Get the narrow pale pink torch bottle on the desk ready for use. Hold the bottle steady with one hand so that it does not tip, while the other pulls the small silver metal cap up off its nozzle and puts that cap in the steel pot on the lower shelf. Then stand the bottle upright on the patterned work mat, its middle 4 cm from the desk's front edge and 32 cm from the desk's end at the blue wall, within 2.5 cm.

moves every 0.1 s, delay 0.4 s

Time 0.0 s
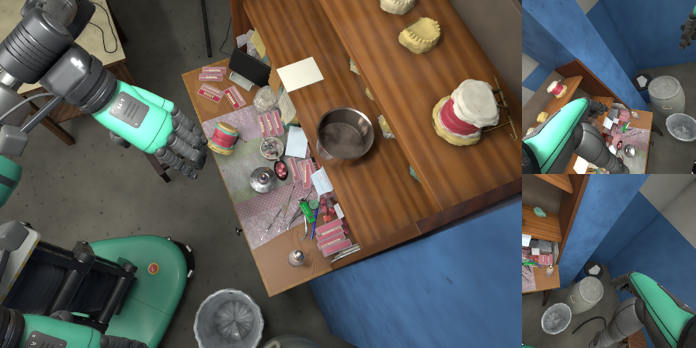C572 R445648237500600499592500462096t515488623i521606624m504606625r487607622l472604602e382597171 L461640301500600500408500539096t515512623i521394624m504394625r487393622l472396602e411644372

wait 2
Li501500500r500511501l500502501
Li502500500m501500500r500542494l502524507
Li502500500m502500500r502563467l506554496
Lr503550448l507560468
Ll505538455
Ll501511465
Ll500500486
Li501502501r500499495l500499494
R503502501502500499500t500506501i500494501m500494500r500494500l500496502 L503501499t500494501i501509501m500506500
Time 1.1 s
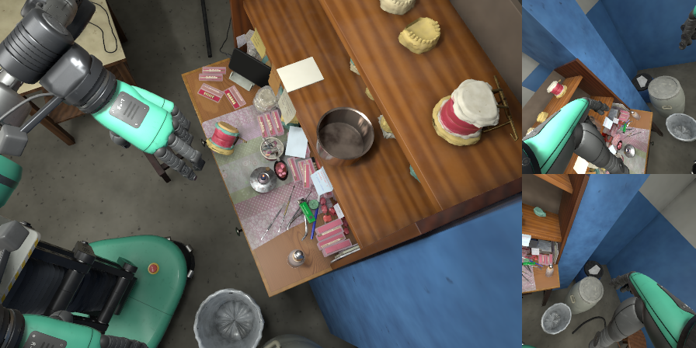C572 R445648237500600499592500462096t515488623i521606624m504606625r487607622l472604602e382597171 L461640301500600500408500539096t515512623i523394624m506394625r489457590l477451597e411644372

R509505502505500498500t500511501i500489501m500488500r500488500l500491504 L507502497t500489501i500514501m500512500
R517509503510500496500t500512501i500488501m500488500r500488500 L512504495t500488501i500512500m500512500
R524513504514500494500t500506500i500495500m500495500r500495500 L517505493500501500500t500487500i500510500m500512500
R528516505516500493500t500505500i500496500m500495500r500495500l501496502 L523506491t500488500i500511500m500512500
R530517505518500493500t500506500m500498500 L527507490500501500500t500487500i500511500m500512500
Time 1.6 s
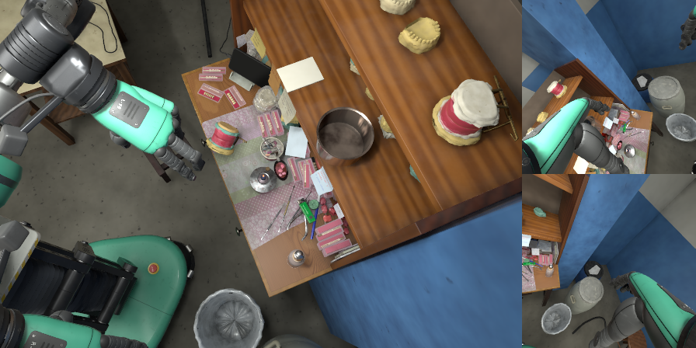C572 R445648237500600500592500462096t515489623i521604625m504605625r487605622l472603603e382597171 L462640301500600500408500539096t515511623i524398625m506395625r490460567l479462560e411643372

R530517506518500492500t501520500i500490500m500494500 L529509490t500488500i500509500m500512500
R530517506518501492500t500504500i500499500m500499500 L529509490500501499500t500493500i500502500m500502500r500500499l500499499
R530518506518501492500t500495500m500499500 L529509489500501499500t501481497i499509499m500508498r500500497l501499498
R531518506518500492500 L529508489500501499500t500499500i500502500m500503500r499500500l501500500
R531518506518500492500 L529509489500501500500t500492499i500506499m500507499r499500500l501500500
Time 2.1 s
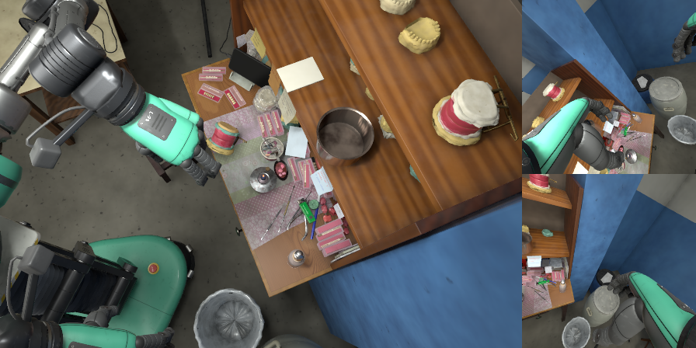C572 R456654240508598520592500462075t515502624i521592626m504593625r488593622l472594607e385605165 L469642297500600500408500540062t515492624i524417626m506414625r490460566l479461560e414640370

R531518506519500492500 L530508489500501499500t499507501i500497500m500499501r500500502l500500501
R531519506519501492500 L530509489500501499500
R531519506519501492500 L530509489500501499500
R531519507518501492500 L529509489
R531519507518501492500 L529508489499501499500
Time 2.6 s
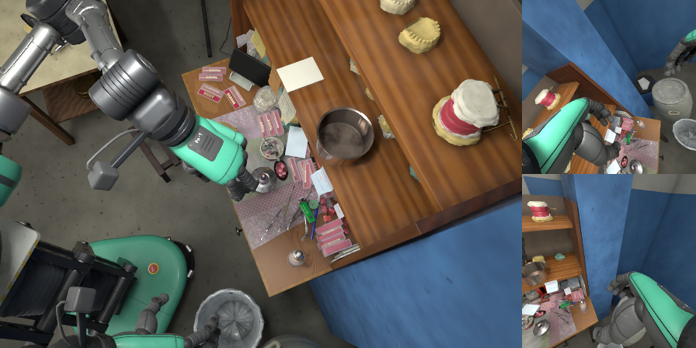C572 R473663245521584551592500462071t515504625i521590626m504590625r488591622l473593608e390618160 L486647291499600500409499542037t515478624i523426625m506425625r490460565l479461559e420634365

R531519507518500492500 L529508489499501499500
R531519507519500491500 L530509489500501499500
R531519507519501491500 L530509489500501500500e514487481
R530520508519501492500 L530508489e513489481
R531520508518501492500e503563528 L529507490500501499500e513489480
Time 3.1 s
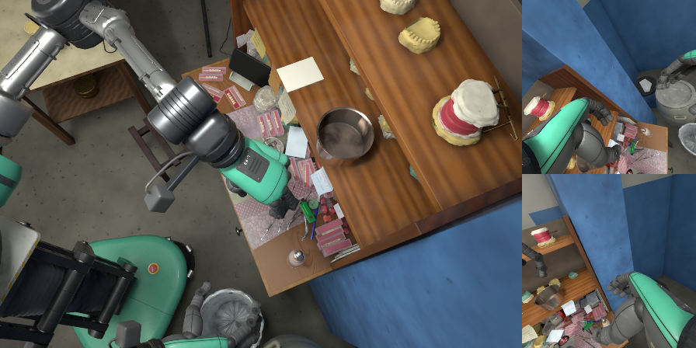C572 R489672249531561573592500461072t515504625i521590626m504590625r488591622l473593608e395636160 L501651286500600500410500544043t514482624i523424625m506424625r490460566l479461559e427628359

R531520508518501492500e500565537 L527508490500501499500e512490479
R531520508518501493500e499558546 L525506491500501499500e511491480
R529520507517501493500 L521505492e509493482
R525517506515501494500 L516504494500501499500e507494486
R518514504511502496500 L511504496e505495489
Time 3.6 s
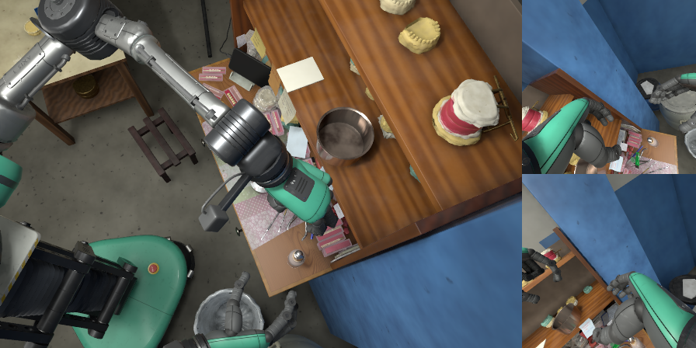C572 R505680254536531588593500462072t515503625i521590626m504590625r488591622l473593608e399662168 L516656280499600500411499545043t514482624i523424625m506424625r490460566l479461559e434623349

R510507503507502497500 L507501498e502496494
Le500497497
R501499500
hold
hold
